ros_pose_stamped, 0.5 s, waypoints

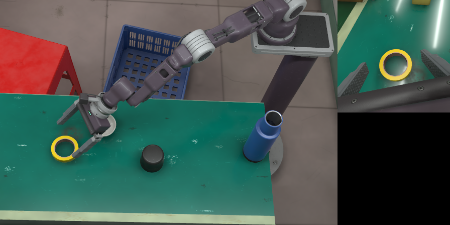R 743 329 77, 62 31 -72, 45 -89 0, 110. Camera 585 1023 1658, -8 -45 -89, -100 1 9
pose: {position: {x: 0.7433, y: 0.3290, z: 0.0774}, orientation: {x: -0.903, y: -0.215, z: -0.363, w: 0.084}}
gripper: {position: 0.1100}

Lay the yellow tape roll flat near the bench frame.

pose: {position: {x: 0.7615, y: 0.3409, z: 0.0203}, orientation: {x: -0.899, y: -0.215, z: -0.371, w: 0.087}}
